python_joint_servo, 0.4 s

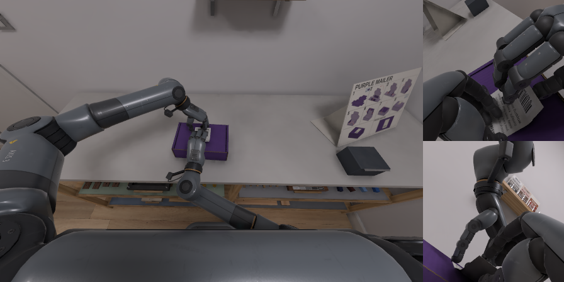R joints 4 6 -61 89 -92 -72 96, 483 55 913, 85 -16 -50, 50 -7 86, 22, tips 17 26 124, 25 65 124, 6 65 125, -14 66 121. L joints 59 51 -62 99 97 -64 -35, 538 66 896, -8 10 -99, -3 99 10, 20, tips 17 -27 124, 25 -64 124, 6 -65 124, -14 -67 121. Torso joints 662. Base. Head 0 55. Camera 121 0 1406, 58 0 -82, 0 -100 0
right.servo_j([0.075, 0.104, -1.062, 1.547, -1.608, -1.262, 1.672])
right.gripper.move(0.022)
right.move_thumb(0.017, 0.026, 0.124)
right.move_index(0.025, 0.065, 0.124)
right.move_middle(0.006, 0.065, 0.125)
right.move_ring(-0.014, 0.066, 0.121)
left.servo_j([1.026, 0.893, -1.085, 1.729, 1.687, -1.114, -0.614])
left.gripper.move(0.020)
left.move_thumb(0.017, -0.027, 0.124)
left.move_index(0.025, -0.064, 0.124)
left.move_middle(0.006, -0.065, 0.124)
left.move_ring(-0.014, -0.067, 0.121)
torso.move(0.662)
base.move(0.000, 0.000, 0.000)
head.move(0.000, 0.959)

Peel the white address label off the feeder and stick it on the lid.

right.servo_j([0.075, 0.102, -1.061, 1.548, -1.605, -1.261, 1.668])
right.gripper.move(0.019)
right.move_thumb(0.017, 0.029, 0.123)
left.servo_j([1.024, 0.888, -1.093, 1.718, 1.681, -1.114, -0.617])
left.gripper.move(0.026)
left.move_index(0.026, -0.070, 0.125)
left.move_middle(0.006, -0.069, 0.126)
left.move_ring(-0.014, -0.067, 0.120)
head.move(-0.002, 0.959)
